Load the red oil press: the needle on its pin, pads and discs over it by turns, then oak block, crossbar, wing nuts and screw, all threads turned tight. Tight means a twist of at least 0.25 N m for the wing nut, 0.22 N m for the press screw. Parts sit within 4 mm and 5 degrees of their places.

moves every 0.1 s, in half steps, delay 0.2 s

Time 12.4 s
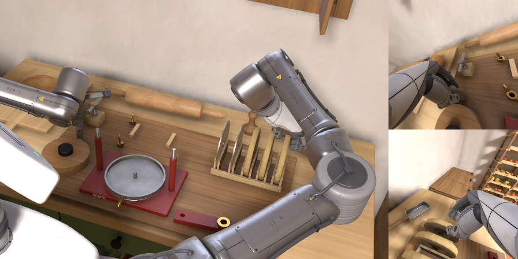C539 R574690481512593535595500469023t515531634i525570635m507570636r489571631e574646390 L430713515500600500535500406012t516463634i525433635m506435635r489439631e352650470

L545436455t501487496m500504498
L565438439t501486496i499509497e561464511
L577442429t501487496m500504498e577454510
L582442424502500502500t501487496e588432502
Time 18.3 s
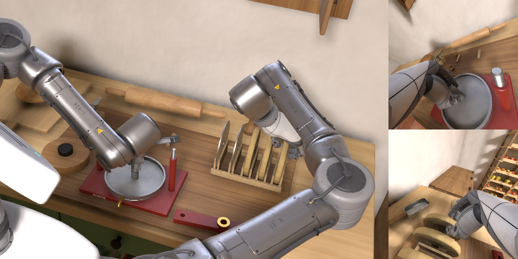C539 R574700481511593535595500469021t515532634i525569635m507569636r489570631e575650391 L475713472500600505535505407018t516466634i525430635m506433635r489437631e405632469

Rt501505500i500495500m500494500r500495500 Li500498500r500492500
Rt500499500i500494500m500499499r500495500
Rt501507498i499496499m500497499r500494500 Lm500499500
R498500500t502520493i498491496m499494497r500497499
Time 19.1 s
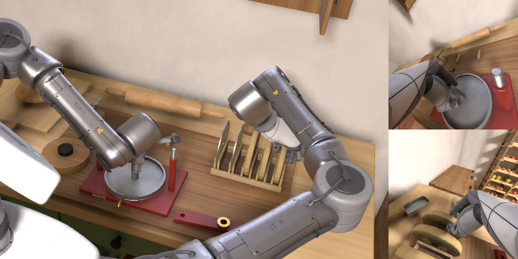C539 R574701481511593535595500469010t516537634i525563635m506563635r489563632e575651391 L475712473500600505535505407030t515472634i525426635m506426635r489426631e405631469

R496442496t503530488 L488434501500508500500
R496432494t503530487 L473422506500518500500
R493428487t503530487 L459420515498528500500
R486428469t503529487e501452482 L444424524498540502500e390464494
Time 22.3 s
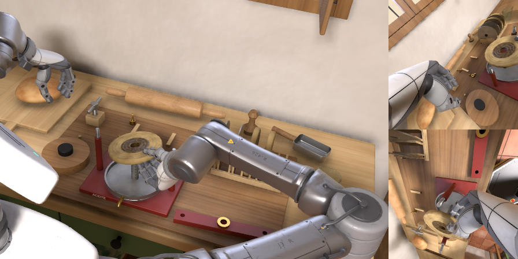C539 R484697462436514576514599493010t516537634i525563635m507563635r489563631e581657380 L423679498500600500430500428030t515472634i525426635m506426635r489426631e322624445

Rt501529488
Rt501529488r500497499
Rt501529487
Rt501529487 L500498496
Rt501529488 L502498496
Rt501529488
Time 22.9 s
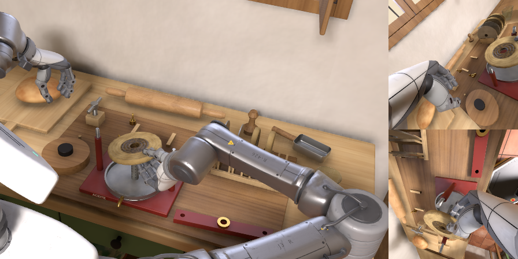C539 R484698462436514576514599493010t516537634i525563635m507563635r489563631e581658379 L423679498500600500430500428030t515472634i525426635m506426635r489426631e322624445

Rt501529488
Rt501529488
Rt501529488
R498500498t501529488
R498504496t501529488
R500512496500500502500t501529488
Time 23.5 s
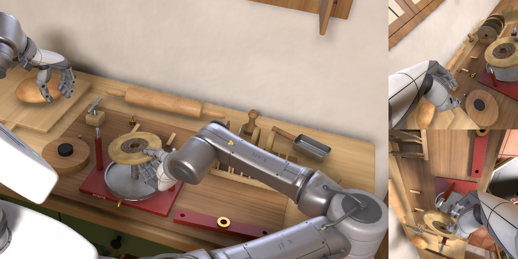C539 R484698462436514576514599493010t516537634i525563635m507563635r489563631e581658380 L423679497500600500430500428030t515472634i525426635m506426635r489426631e322624445

R500518496498502504500t501529488
R500518496498502502500t501529488
R498516498498500500500t501529488
R498516498496500498500t501529488
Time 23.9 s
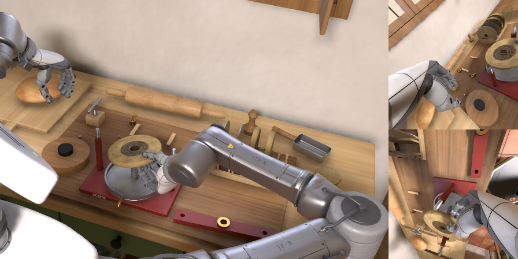C539 R484701462437514576512599491010t516537634i525563635m507563635r489563631e581660380 L423679497500600500430500428030t515472634i525426635m506426635r489426631e322624445

R498518498494500496500t501529488
R500520498494500496500t501529488
R498522498494500496500t501529488e495498516
R498522500492500493500t501529488e491498519
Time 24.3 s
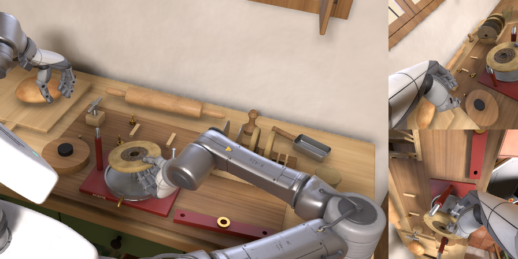C539 R484705462437519575515598488010t516537634i525563635m507563635r489563631e580662381 L423679497500600500430500428030t515472634i525426635m506426635r489426631e322624445

R498520500492500493500t501526489i498485494m499493497
R500516498494500496500t500512496i499493498m500497499r500499499
R500510498498500498500t500499500i499500500m501500500r500501500
Ri500501500m500501500
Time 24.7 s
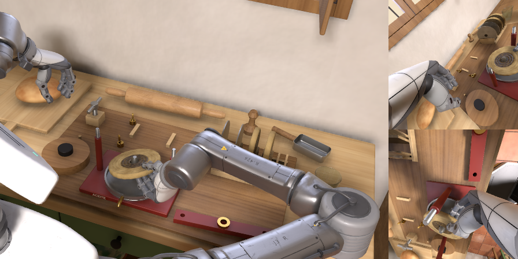C539 R484711462438526574519597483010t516537634i525563635m507563635r489563631e579662384 L423679497500600500430500428030t515472634i525426635m506426635r489426631e322624445

Ri500501500r500501500
Rt500501500i500501500m500501500r500501500
Rt500499500i500502500m500502500r500502500
Rt499496499i500504499m500505499r500504500
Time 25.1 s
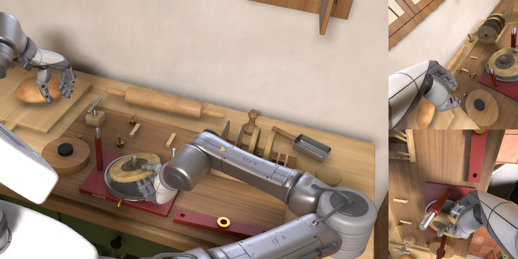C539 R484712462438526574520596482014t516535634i525565636m507565636r489565631e579662385 L423679497500600500430500428030t515472634i525426635m506426635r489426631e322624445

Rt500497499i500504499r500504500
R502500494t500499500m499502500
R507502488i499501500
R513504481m500499500
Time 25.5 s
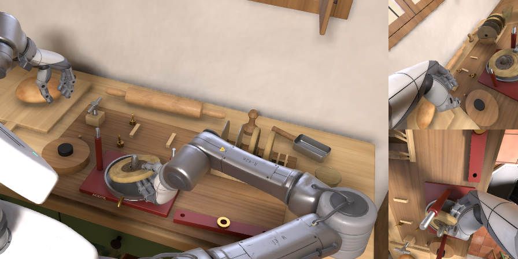C539 R484712462438526574520596482023t515532634i525571635m507570635r489569631e579662384 L423679497500600500430500428030t515472634i525426635m506426635r489426631e322624445

R520506473i499499500
R522508472i500498500
R520506475498500498500t500501500i500499500r500499500
R515492481496498496500t501504500i501496500r500496500
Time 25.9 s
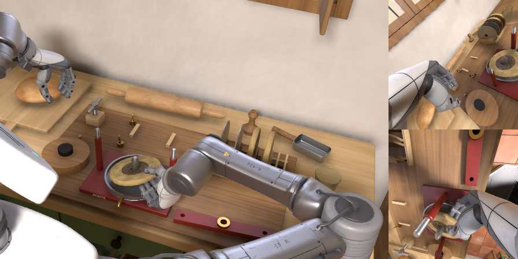C539 R487713458438526574520596482022t516532634i524571635m507570636r489569631e581662379 L423679497501600500430500428030t515472634i525426635m506426635r489426631e322624445

R509474489493496491500i500496500
R502444496489492483500t500501500i500498500
R498416502484490475500t500506498i499497499m500496499
R498394504478488468500t500500501i500499500m500498500e470416548
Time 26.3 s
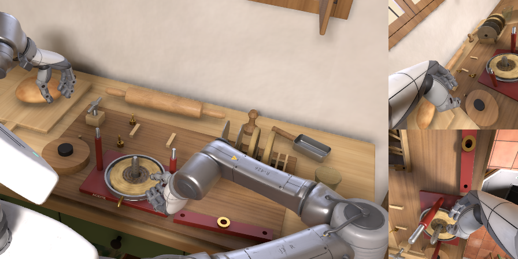C539 R490710455438532571525594479016t516536634i525567635m507570635r489566631e582656378 L423679497500600500430500428030t515472634i525426635m506426635r489426631e322624445

R500388506477486464500t500498500i500501500e460410553
R507398515477484464500t500506498i500496499m500499499e454418553
R520420528475484464500t500499500i500499500m500499500
R539452547475486464500t500502500
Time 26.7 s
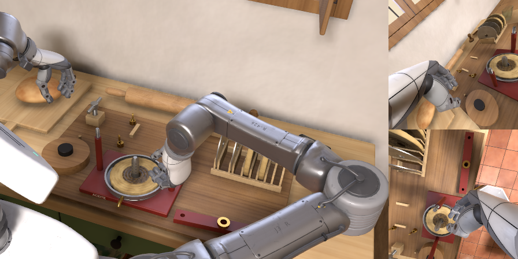C539 R491690455442557559549581468014t516536634i524566635m507567635r489566631e574638388 L423679497500600500430500428030t515472634i525426635m506426635r489426631e322624445

R557480564477486464500t500507498i500498499m499498500
R569500577477486464500t501516494i499493497m499495498
R574510582477486462500t501511496i499494498m500496499
R574514582477486462500t498490503i501504502m500501501
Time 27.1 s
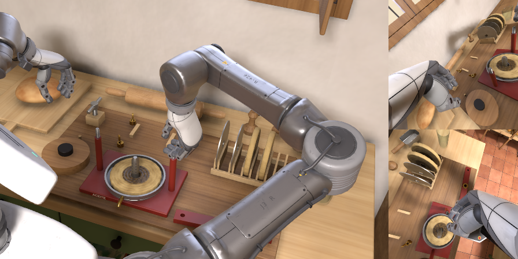C539 R501682466455580539571559462005t517543632i524563634m506565635r489565631e564631399 L423679497500600500430500428030t515472634i525426635m506426635r489426631e322624445

R574514582477486462500e427480563
R574516584477486462500m500502501e415476564
R574514582479486462500
R567512573483486465500
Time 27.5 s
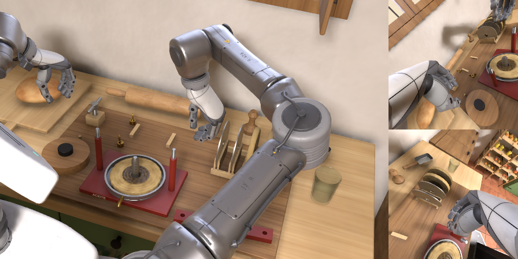C539 R518686483474595518587530462010t517538634i525564635m506565635r489565631e549627412 L423679497500600500430500428030t515472634i525426635m506426635r489426631e322624445

R558510560486488469500
R541508539490492477500
R524506522495496486500
R513502509
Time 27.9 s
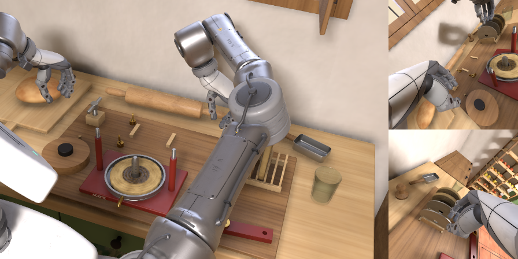C539 R532689498495600502595505469012t516536634i525565635m506565635r489565631e535630423 L423679498500600500430500428030t515472634i525426635m506426635r489426631e322624445

hold
hold
R500498496500500498500
hold
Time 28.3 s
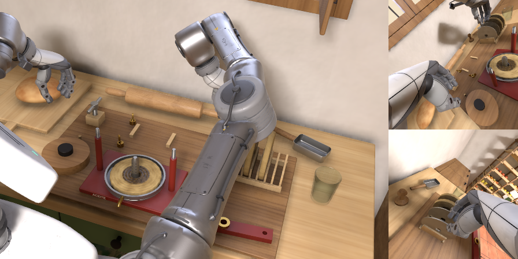C539 R535689500499600500595501470012t516536634i525565635m506565635r489565631e533630424 L423679497501600500430500428030t515472634i525426635m506426635r489426631e322624445

R500500498
R502506496
R504512494
R504524494
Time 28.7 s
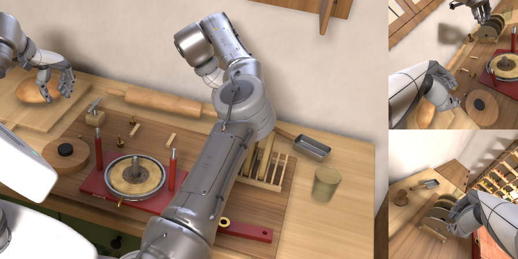C539 R535690500500600500595500470012t516536634i525565635m506565635r489565631e532631424 L423679497501600500430500428030t515472634i525426635m506426635r489426631e322624445

R504532494
R502536496
R502534496500500498500t500501500i500498500m500498500r500499500
R500526496t501504500i500495500m500495500r500496500
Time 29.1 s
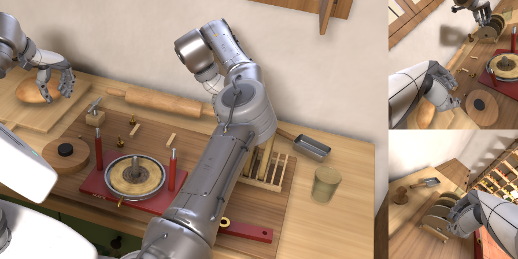C539 R535696500500600500595500470012t516536634i525565635m506565635r489565631e534634425 L423679497501600500430500428030t515472634i525426635m506426635r489426631e322624445

R500514496
Rt501504500i500495500m500495500r500496500
Rt500503500i500495500m500495500r500496500
Rt500503500i500495500m500495500r500496500
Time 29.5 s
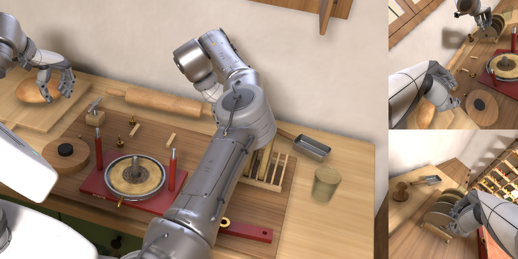C539 R535701500501600500595499470004t517540634i525560635m506560635r489562631e534636425 L423679497501600500430500428030t515472634i525426635m506426635r489426631e322624445

Rt500505498i499497498m500499499r500495500
Rt502517493i498492496m500497497r500495500
Rt503527488i497487494m500494496
R502498496t503528487i497485493m499492496r500495498
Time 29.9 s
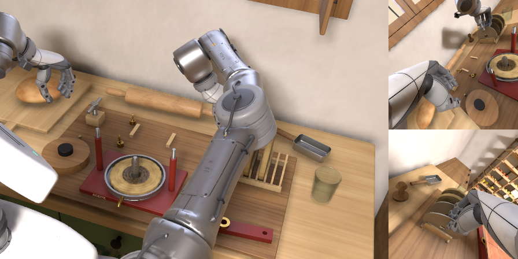C539 R535701500501600500595499470000t517541634i525557635m506557635r489557631e534636425 L423679497501600500430500428030t515472634i525426635m506426635r489426631e322624445

Rt503527487m499492496r500493497
Rt503527487i496485493
R500498496t503527487r500494497
Rt503527487
Rt503527487
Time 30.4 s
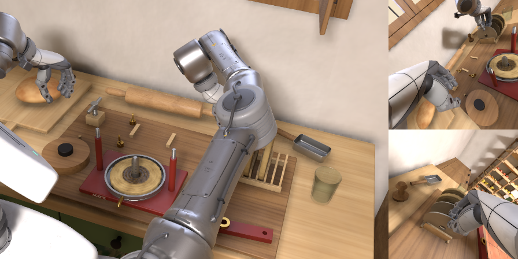C539 R535701500501600500595499470000t517543633i524557635m506557635r489556632e534636425 L423679497501600500430500428030t515472634i525426635m506426635r489426631e322624445

R502494496t502527487
R502486496t502527487
R502470496t502527487
R500452496t502527487
